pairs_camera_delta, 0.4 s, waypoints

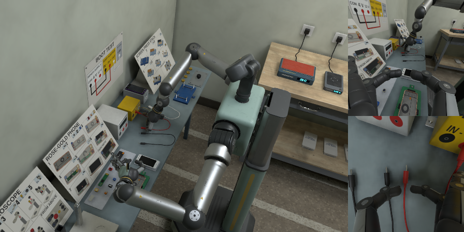R -165 67 2045, -44 66 62, -4 -70 71, 16, tips 0 -18 129, 23 100 132, 0 16 131, -23 101 131. L -197 214 1630, 11 -50 86, 99 17 -3, 16, tips 0 18 129, 23 -102 129, 0 -16 131, -23 -102 129. Base. Camera 1473, 9 -73 -68

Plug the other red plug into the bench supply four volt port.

R: position x=-2 y=+13 z=+13 rotation rx=-0.1 ry=+0.0 rz=+0.2 grip=+1 thumb thumb_x=+0 thumb_y=+0 thumb_z=+0 index index_x=+0 index_y=+4 index_z=-4 middle middle_x=+0 middle_y=+0 middle_z=+0 ring ring_x=+0 ring_y=+2 ring_z=-2 | L: position x=+0 y=+0 z=+0 rotation rx=+0.0 ry=+0.0 rz=+0.0 grip=-1 thumb thumb_x=+0 thumb_y=+0 thumb_z=+0 index index_x=+0 index_y=-1 index_z=+0 middle middle_x=+0 middle_y=+0 middle_z=+0 ring ring_x=+0 ring_y=-1 ring_z=+0 | base forward=+0 left=+0 turn_left=+0.0
